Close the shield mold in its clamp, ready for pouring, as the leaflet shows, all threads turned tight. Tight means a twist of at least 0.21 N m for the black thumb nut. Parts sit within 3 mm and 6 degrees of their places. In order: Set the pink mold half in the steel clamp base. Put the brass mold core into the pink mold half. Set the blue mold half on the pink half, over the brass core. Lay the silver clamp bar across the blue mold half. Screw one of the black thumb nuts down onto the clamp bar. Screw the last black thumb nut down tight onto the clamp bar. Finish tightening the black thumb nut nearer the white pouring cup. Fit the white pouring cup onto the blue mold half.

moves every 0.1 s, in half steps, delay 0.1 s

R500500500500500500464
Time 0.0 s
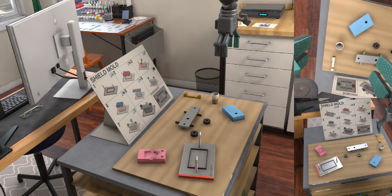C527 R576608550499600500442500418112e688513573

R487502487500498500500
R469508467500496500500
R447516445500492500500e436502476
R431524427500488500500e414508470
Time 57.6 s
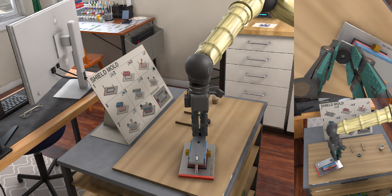C527 R535649473500600500483500402025e613558559

R498500500500610500500e514450463
R498500500502610500500e514448459
R498500500502608500500e514448453
R500500500502608500500e515446449
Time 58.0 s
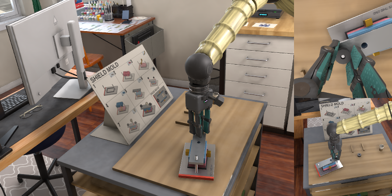C527 R535649473500600499416499445025e616548552

R500500500502608500500e515446443
R500500500502608500500e516446437
R500500498502608500500e516450433
R500500498502596500500
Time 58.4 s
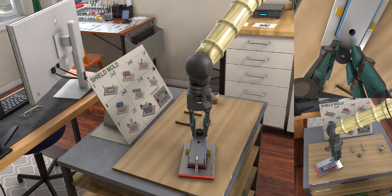C527 R535649473499600499403499523025e619537541

R500500500502556500500
hold
hold
R500500498500496500517
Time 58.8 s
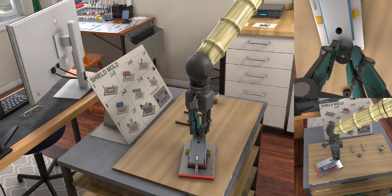C527 R535649473499600500423500563025e621530532

R500500498500486500500e501496492
R500500500500456500500
R500500500502426500500
R500502502500406500500
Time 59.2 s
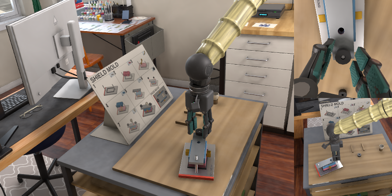C527 R535649473499600500414500551042e621531532

R500500500500398500500e484544559
R500500500500394500500
R500500500500392500500e483552557
R500500500500392500500e483556555
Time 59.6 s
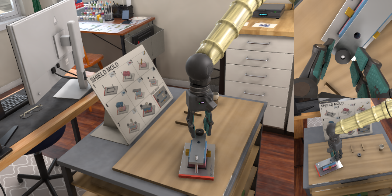C527 R535649473499600500402499479042e618539543

R498500500500392500500e483556549
R498500500500392500500
R498500500500392500500e485552537
R500500498500390500500e485554535
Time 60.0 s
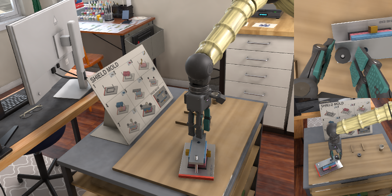C527 R535649473499600499449499414042e615551554

R500500498500392500500e487550529
R500500498500392500500e488548525
R500500498500392500500e488546523
R500502498500392500500e488544519
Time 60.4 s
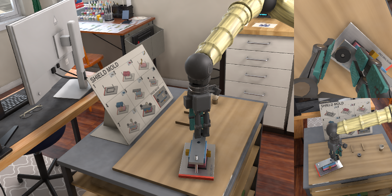C527 R535649473500600499528499404042e612562561

R502502498500392500500e490542517
R502500498500394500500e491540515
R500500500500396500500e493538515
R500500500500396500500e493538513
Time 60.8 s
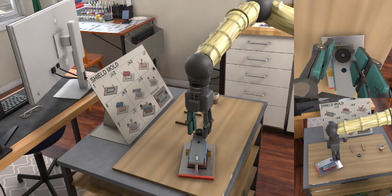C527 R535649473500600499589500454042e610571565

R502500498500396500500e493536511
R502500498500396500500e493532509
R500500500500398502500e493530507
R500502500500398500500e493534507
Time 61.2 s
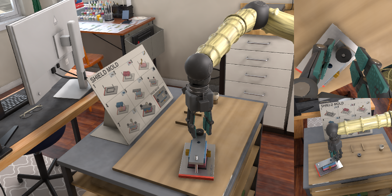C527 R535649473500600500595500531042e608579568

R502502500500398500500
R502500500500396500500e495526506
R500498500500396500500e495532508
R500500502500396500500
